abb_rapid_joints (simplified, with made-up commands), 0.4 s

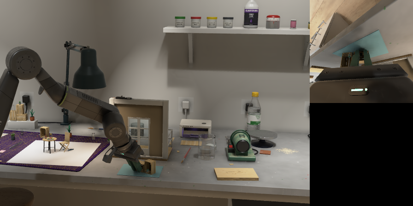R joints 50 38 79 24 35 -42, 453 -485 19, 50 -22 -84, 41 91 0, 13. Torso joints 237. Base. Camera -1122 -943 624, 95 23 -21, 24 -97 1
MoveAbsJ [50.3,38.1,78.6,24.2,35.5,-42.5], v10, fine, tool0;
g_MoveTo 13.1;
Set_torso [237.3];
Set_base [0.0,0.0,0.0];

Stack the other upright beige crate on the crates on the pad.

MoveAbsJ [48.6,33.0,85.3,24.3,33.5,-41.9], v150, fine, tool0;
Set_base [0.0,0.1,0.0];
